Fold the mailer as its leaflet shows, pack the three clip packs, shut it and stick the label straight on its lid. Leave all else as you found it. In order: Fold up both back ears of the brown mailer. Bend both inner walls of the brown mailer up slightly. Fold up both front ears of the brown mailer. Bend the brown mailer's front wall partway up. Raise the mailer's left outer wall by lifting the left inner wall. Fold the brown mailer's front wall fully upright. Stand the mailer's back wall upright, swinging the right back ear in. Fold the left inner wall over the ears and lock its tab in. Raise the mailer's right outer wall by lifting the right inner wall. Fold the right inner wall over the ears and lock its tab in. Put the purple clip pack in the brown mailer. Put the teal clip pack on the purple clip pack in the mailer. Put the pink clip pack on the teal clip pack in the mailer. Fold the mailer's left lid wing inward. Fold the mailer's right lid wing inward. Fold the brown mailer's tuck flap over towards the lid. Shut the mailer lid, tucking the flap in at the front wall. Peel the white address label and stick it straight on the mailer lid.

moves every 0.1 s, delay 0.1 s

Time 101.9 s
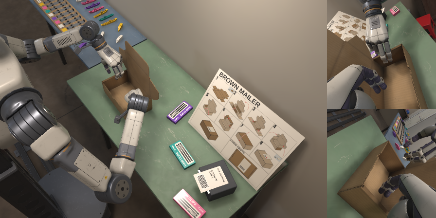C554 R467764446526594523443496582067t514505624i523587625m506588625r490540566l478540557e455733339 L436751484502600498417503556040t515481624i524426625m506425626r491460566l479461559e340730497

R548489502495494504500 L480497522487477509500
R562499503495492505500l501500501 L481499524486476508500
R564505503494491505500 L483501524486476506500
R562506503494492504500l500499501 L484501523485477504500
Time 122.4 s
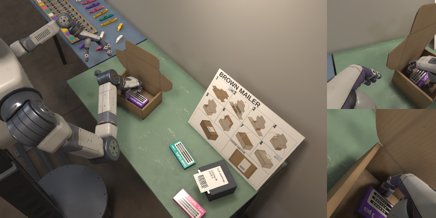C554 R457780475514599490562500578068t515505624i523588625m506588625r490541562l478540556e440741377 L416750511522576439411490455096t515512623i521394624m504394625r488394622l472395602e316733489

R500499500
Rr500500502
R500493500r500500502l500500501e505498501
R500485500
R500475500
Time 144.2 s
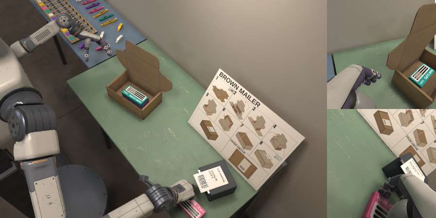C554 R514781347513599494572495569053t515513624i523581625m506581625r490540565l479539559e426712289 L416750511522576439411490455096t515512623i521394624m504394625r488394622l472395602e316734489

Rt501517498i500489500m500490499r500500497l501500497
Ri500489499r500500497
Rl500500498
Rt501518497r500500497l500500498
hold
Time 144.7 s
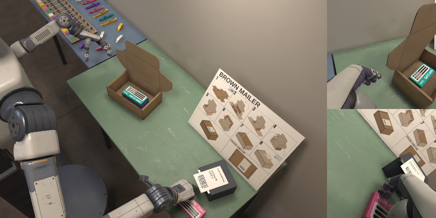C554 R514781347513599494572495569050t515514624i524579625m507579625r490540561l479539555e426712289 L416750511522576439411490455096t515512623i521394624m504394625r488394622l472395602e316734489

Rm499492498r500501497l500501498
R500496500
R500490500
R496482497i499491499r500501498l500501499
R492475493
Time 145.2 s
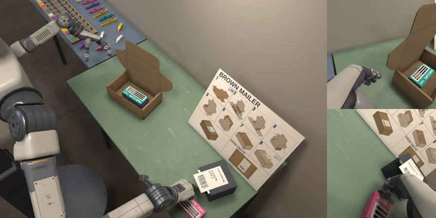C554 R514779347513599494572495569050t515514624i524579625m506579625r490541558l479540553e426711288 L416750511522576439411490455096t515512623i521394624m504394625r488394622l472395602e316734489

R490468491
R492463494r500501499l500501499
R493468512500499500500
R492475534500498500500
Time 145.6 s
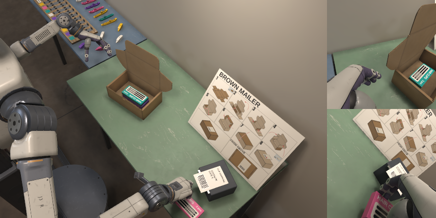C554 R511768345513599494572495569050t515514624i524579625m506579625r490542556l478541552e422704283 L416750511522576439411490455096t515512623i521394624m504394625r488394622l472395602e316734489

R492485551500498500500
R491492559500498500500
R490495562500497500500
R490495561500497500500
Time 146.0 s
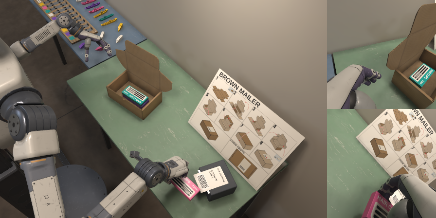C554 R507758361514599494571494571050t515514624i524579625m506579625r490542556l478542551e429709288 L416750511522576439411490455096t515512623i521394624m504394625r488394622l472395602e316734489

R490496561500497500500
R490496562500497500500
R490495562501497500500
R490495562501497500500
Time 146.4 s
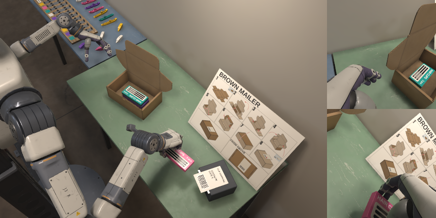C554 R502756391514599494567495574050t515514624i524579625m506579625r490542556l478542551e443719302 L416750511522576439411489455096t515512623i521394624m504394625r488394622l472395602e316734489

R489495562500497500500
R489495561500497500500
R485496560
R480497559501498500500
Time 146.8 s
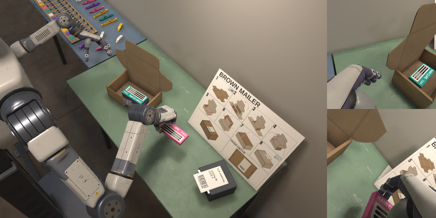C554 R497754417514599495564495577050t515514624i524579625m506579625r490542556l478542551e451731325 L416750511522576439411489455096t515512623i521394624m504394625r488394622l472395602e316734489

R473498556
R467499551500499500500
R461500548
R459501545
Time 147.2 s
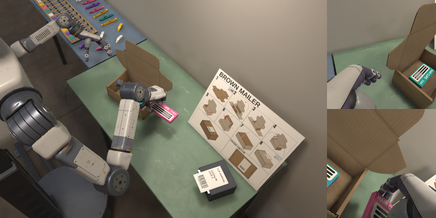C554 R486754442514599495562495578050t515514624i524579625m506579625r490542556l478542551e451738349 L416750511522576439411489455096t515512623i521394624m504394625r488394622l472395602e316734489

R456502545t500518497r499501500
R456502545e493501541
R458501544501499500500e507492537
R463501540e504491536
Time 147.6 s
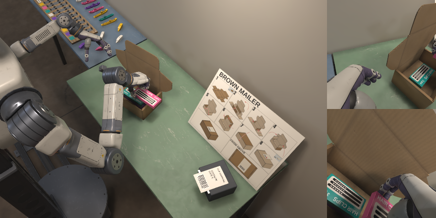C554 R467754462514599495562495578050t514514624i524579625m506579625r490543556l478542551e445740369 L416750511522576439411490455096t515512623i521394624m504394625r488394622l472395602e316734489

R470502531e494495531
R477501522
R488500512
R496500504
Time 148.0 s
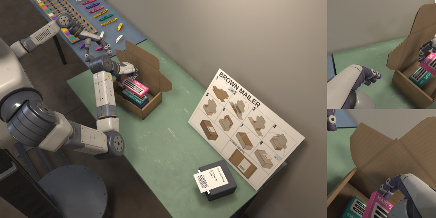C554 R453755476514599496562494578050t514514624i524579625m506579625r489543556l478542551e444738382 L416750511522576439411489455096t515512623i521394624m504394625r488394622l472395602e316734489

hold
hold
hold
hold
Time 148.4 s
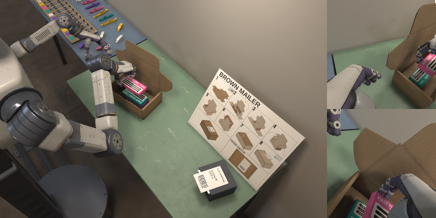C554 R452755477514599496562494579050t514514624i524579625m506579625r489543556l478542551e443738383 L416750511522576439411490455096t515512623i521394624m504394625r488394622l472395602e316734489

hold
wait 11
Rt502518498
hold
hold
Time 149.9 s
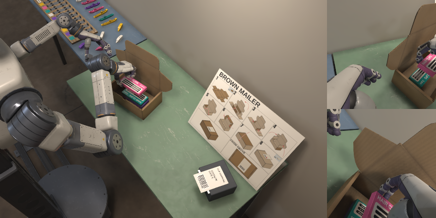C554 R452755477514599496562494579050t514514624i524579625m506579625r489543556l478542551e443738383 L416750511522576439411490455096t515512623i521394624m504394625r488394622l472395602e316734489

hold
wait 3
R501508501
R501518502
R501526502
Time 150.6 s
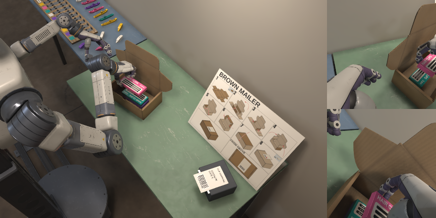C554 R452756477514599496562494579050t515514624i524579625m506579625r489543556l478542551e443738382 L416750511522576439411490455096t515512623i521394624m504394625r488394622l472395602e316734489

R502528501
R501524501
R500518500
R500512500
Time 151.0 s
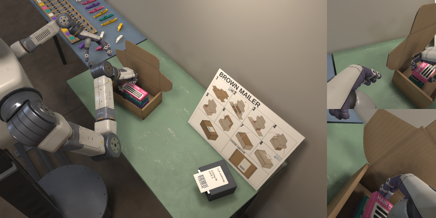C554 R453766477514599496562495579050t515514624i524579625m506579625r489543556l478542551e441740380 L416750511522576439411490455096t515512623i521394624m504394625r488394622l472395602e316734489

R500509500
R500505500
hold
hold
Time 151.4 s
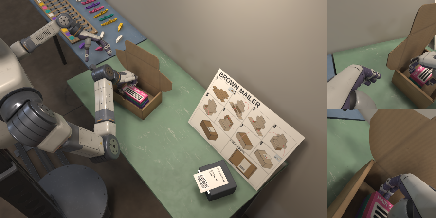C554 R453771478514599496562494579050t515514624i524579625m506579625r489543556l478542551e440741379 L416750511522576439411490455096t515512623i521394624m504394625r488394622l472395602e316734489

hold
Rt501512499i499494500m500495499 L501500500500499500500
R500499500t500503500i500499500m500499500 L502499500500498500500
Rt500498500i500501500m500502500 L503499499500497500500
Rt500497500i500504500m500504500 L503499499500497500500
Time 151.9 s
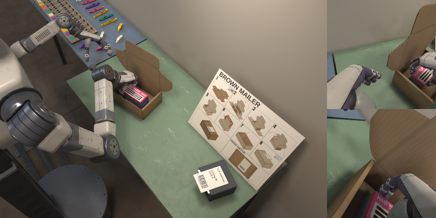C554 R453771478514599496562494579051t515513625i524579626m506579625r489543556l478542551e440741379 L417750511523576439412489454096t515512623i521394624m504394625r488394622l472395602e316734488

Rt500494500i500506500m500506500r500499501l500500501 L503500500500497500500
R500498500t500492500i500509500m500508500r500498503l501498503 L503500500500497500500
R500493500t500495500i500506500m500505500r500498506l501497504 L504499499500496500500
R500488500r500500505l500499503 L504499499500495500500
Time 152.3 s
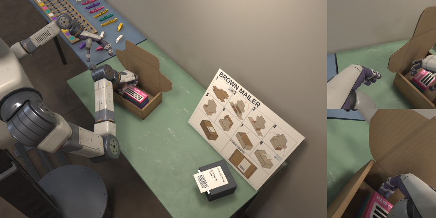C554 R453771477514599496562494579064t515507625i524586626m506586625r490542557l478541552e440741379 L418750511525576440414489450096t515512623i521394624m504394625r488394622l472395602e317735488

R501483499499495500500r500500503l500500502e511495500 L505499499500494500500
R503482497499488500500r500500502l501500502 L505499499500494500500
R506489495499480501500r500500502l501500502 L505499499500494500500
R508497493499474502500r500500502 L505499499500495500500
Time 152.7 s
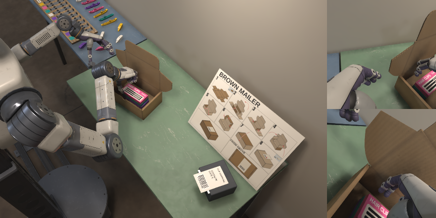C554 R453765477515599496557495582069t515505625i524589626m506588625r490541562l478540555e445739378 L420749510530576442418489444096t515512623i521394624m504394625r488394622l472395602e317736486

R508500493499472501500r500500502l500500502 L507499498500495500500
R508501493499471501500 L509499497500495500500
R508501493498472502500r500500501l500500502 L510499497500496500500
R508501493498472502500r500499501 L509499497500496500500
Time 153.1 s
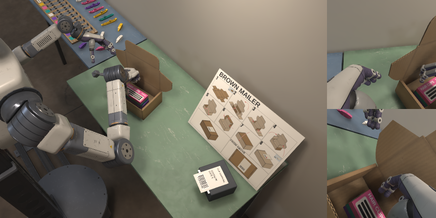C554 R456763475514599500522497597069t515505625i524589626m506588625r490541564l478540558e456734370 L423749510534576445423489437096t515512623i521394624m504394625r488394622l472395602e319738484

R508501493499472502500l501500501 L509500496500496500500
R508501493499472501500r500499501 L509500496500496500500
R508504494499474501500 L508499497
R506508495499478502500 L507500497
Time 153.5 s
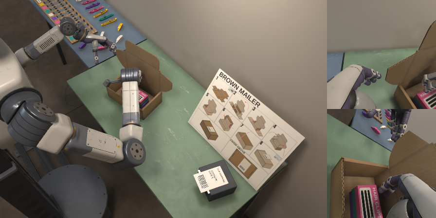C554 R460764472512599503480500598069t515505625i524589626m506588625r490540566l478540559e466726366 L427749508538576447427489433096t515512623i521394624m504394625r488394622l472395602e322739482

R503512497500487501500 L506501497
R501512499 L506500497
R499511499 L506500497
R500508499i500499500 L506500497
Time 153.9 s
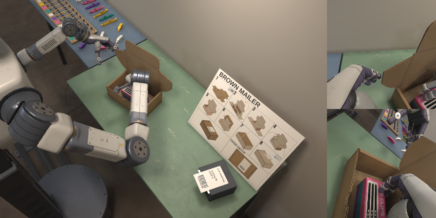C554 R462768470509599506455499589069t515505625i524589626m506588625r490540566l479540559e469724366 L431749507538576447428489432096t515512623i521394624m504394625r488394622l472395602e324740482

R500508499t501501500
hold
hold
L501500500
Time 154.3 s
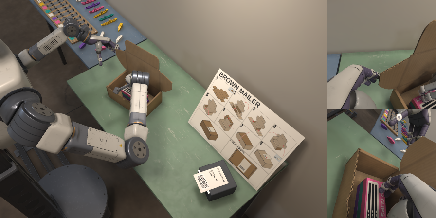C554 R462768470509599506455499589069t514504624i523588625m506588625r490540566l479540559e469724366 L432749506538576447428489432096t515512623i521394624m504394625r488394622l472395602e326740482

R501508499
Rt502502500i501499500
L502501501
Rt502503500
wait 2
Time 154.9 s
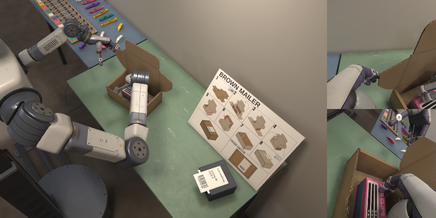C554 R462768470509599506455499589069t515504624i524589625m506588625r490540566l479540559e469724366 L432749506538576447428489432096t515512623i521394624m504394625r488394622l472395602e326740482

L497500493
L493500484500499500500
Rt502504500 L490502474501497500500
L490503467502495499500
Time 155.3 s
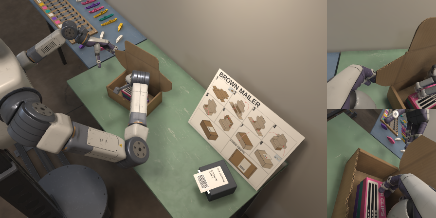C554 R462768470509599506455499589069t515504624i524589625m506588625r490540566l479540559e469724366 L431749502539576448428489431096t515512623i521394624m504394625r488394622l472395602e324741480

L497505462503492497500
Rt502504501 L505506461504488496500
L515507463505485496500i502503501
Rt501503501i500499501 L523508467506485496500e515512447
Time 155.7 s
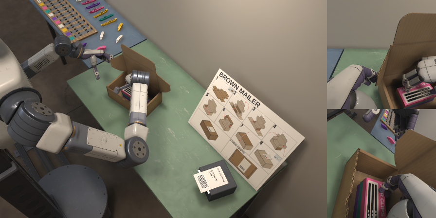C554 R462768470509599506455499589068t515505624i524588625m506588625r490540566l479540559e469724366 L430751486550577459440497420096t515512623i519392623m504394625r488394622l472395602e319746464

L530508473506485497500e519507462
L535508480505486497500i502501500e523504477
L538506491504490498500e528503498
Ri500498500 L538504501503495499500i502497499e529501518
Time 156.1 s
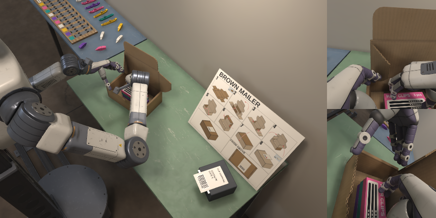C554 R462768470509599506455499589067t515506625i524589626m506588625r490540566l479540559e469724366 L443753476561576478459506409096t515512623i521398625m504394625r488394622l472395602e326749446

L531503509e523498529
Rt501501500 L521502512i502493498e514496529
L510501508500500500500e507497519
L502500503i501493497e500499509
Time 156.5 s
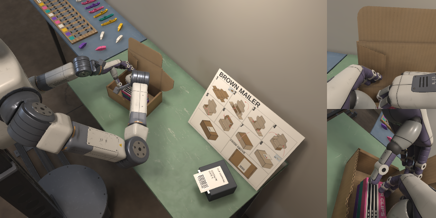C554 R462768470509599506455499589067t515506625i524588626m506588625r490540566l479540559e469724366 L454754480562576481462509408096t515512623i522398625m504394625r488394622l472395602e336749456

L492499499500502502500i501493497e491498513
L483497496500505504500e485497514
Rt501501500 L472495492500508507500e479497510
L465493488501511510500i500494497e477496512
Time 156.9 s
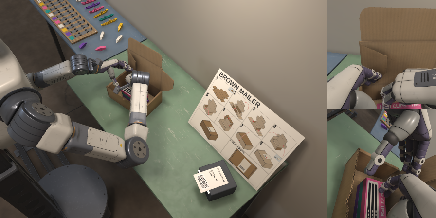C554 R462768470509599506455499589067t515506624i524588625m506588625r490540566l479540559e469724366 L448753478558579479457507410096t515512623i522396625m504394625r488394622l472395602e333748461

L465493484502512512500e481495517
Rt501501500 L470494483503512513500e489495517
Ri501498500 L478495486503510511500i499496498
L485496490503508509500i499499500
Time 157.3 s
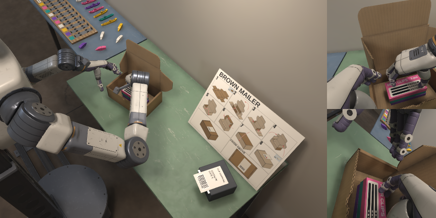C554 R462768470509599506455499589067t515506624i524588625m506588625r490540566l479540559e469724366 L433750471540588474442502419096t515512623i522394624m504394625r488394622l472395602e325746467

L492498495i499500500
hold
Rt500501500 L500501500
hold
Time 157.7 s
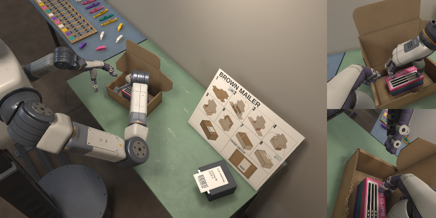C554 R462768470509599506455499589067t515506624i524588625m506588625r490540566l479540559e469724366 L430749469533591474438500421096t515512623i521394624m504394625r488394622l472395602e325745469

hold
R499497496498505499500t500496501i500502501m500504500 Lt500492501i500506501m500506500r500504500l500503502
R498485493497511498500t501486500i500515500m500516500 Lt500483501i500515501m500513500r500512500l500509505
R499471490498517499500t500482498i500516499m500518500 Lt500484501i500515501m500513500
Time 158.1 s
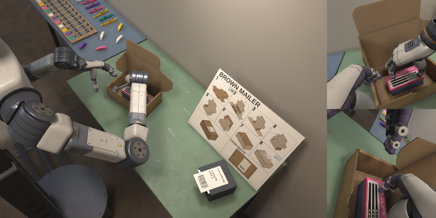C554 R461767469510599504460501591072t515503625i524590626m506590625r490540566l479540559e469724365 L430750469533591474438500421095t515508624i521398625m504397625r488396622l472397603e325745469

R502464486498521502500t500487498i499510499 L501500499500501501500t500486500i500512500m500513500r500511500l500509504
R508473482498523508500i500504499 L505500497503504503500t500487500i500512500m500512500r500511500l500510503
R516485481499523513500i500503499m500501500 L512501496506508505500t500486500i500512500m500512500r500512500l500510502
R520493480499523516500 L520502494509512508500t500493500i500512500m500512500r500511500l500515501
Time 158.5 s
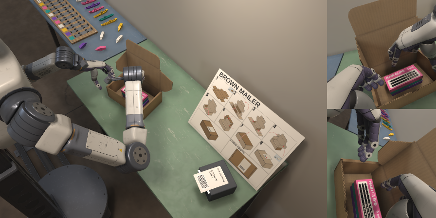C554 R463754463503600499490502599096t515487623i524604625m506606625r490540566l479540559e470723361 L431749468529592475435500424058t515489624i521416625m504414625r488412622l472410609e327745470

R521495480500522517500 L526503491512516511500t500496500i500505500m500505500r500511500l500508500
R520496479500522517500 L529503489513518513500t500498500i500504500m500505500r500505500l500505500
R522495478500522517500 L529503490514520513500m500503500r500505500l500502500
R528495475501520518500 L527504493513522510500i500503500m500501500
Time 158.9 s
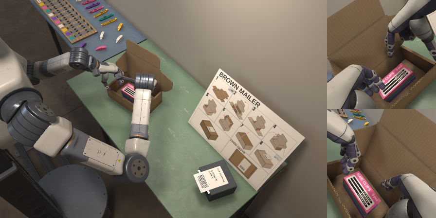C554 R471752454478597502523504597096t515487623i524606624m506606625r490540566l479540559e469724351 L442751465508599487418500442043t515482624i521425625m504423625r488423622l472421609e344743476

R536496473503518520500 L525505498511524507500t501489499i500507499m500503500
R544497470506515520500 L521506504508526503500t500497500i500502500m500501500
R550498471507511519500 L518507509506527500500t500501500i500498500
R553498483507508517500 L516507512504527499500
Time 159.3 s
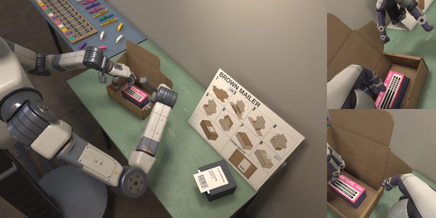C554 R487750442452586516545509589096t515487623i524606624m506606625r490540566l479540559e468722339 L452753466497600503403498476034t516476624i521429625m504426625r488425622l472423609e357736483

R550499500506506513500 L515507513504527499500
R533501519503504507500 L514512513503526499500
R512501531501501502500 L512517511503522498500
R496501528 L507522506502513498500
